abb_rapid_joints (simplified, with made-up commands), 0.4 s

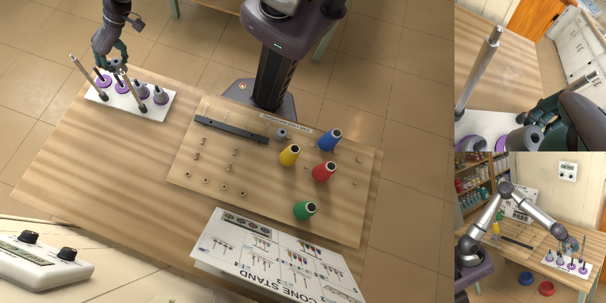R joints -5 51 -57 95 90 50 -84, 566 -262 159, -1 0 -100, 99 -13 -1, 32, tips 16 23 124, 21 70 125, 4 70 125, -12 64 122, -27 67 109. Torso joints 754. Base. Camera 764 361 871, -27 -20 -94, -65 76 2
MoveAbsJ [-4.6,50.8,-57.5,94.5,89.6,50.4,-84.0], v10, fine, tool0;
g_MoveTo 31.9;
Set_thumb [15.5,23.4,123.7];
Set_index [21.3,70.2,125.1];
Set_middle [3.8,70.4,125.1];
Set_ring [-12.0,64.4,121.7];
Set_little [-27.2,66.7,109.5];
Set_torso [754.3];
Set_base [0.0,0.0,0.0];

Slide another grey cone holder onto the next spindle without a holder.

MoveAbsJ [-0.2,55.7,-55.3,88.5,91.7,49.7,-82.2], v100, fine, tool0;
g_MoveTo 17.2;
Set_thumb [16.2,35.0,121.3];
Set_index [20.6,62.6,123.4];
Set_middle [4.3,64.9,123.4];
Set_ring [-12.1,64.4,121.7];
Set_little [-27.0,67.4,109.5];
Set_base [-0.1,0.1,0.0];
